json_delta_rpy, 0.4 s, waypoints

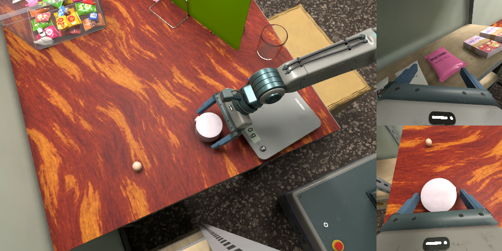R 560 -502 27, 70 -3 -71, -4 -100 0, 104. L 698 251 254, 84 -39 -37, -51 -79 -33, 110. Camera 699 -289 743, -11 -32 -94, -92 40 -2

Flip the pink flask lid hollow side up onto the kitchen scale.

{"right": {"position": {"x": 0.6, "y": -0.1, "z": -2.0}, "rotation": {"roll": -0.3, "pitch": -0.5, "yaw": -0.1}, "grip": 0.58}, "left": {"position": {"x": 0.0, "y": -0.2, "z": 0.0}, "rotation": {"roll": 0.0, "pitch": -0.1, "yaw": 0.0}}}
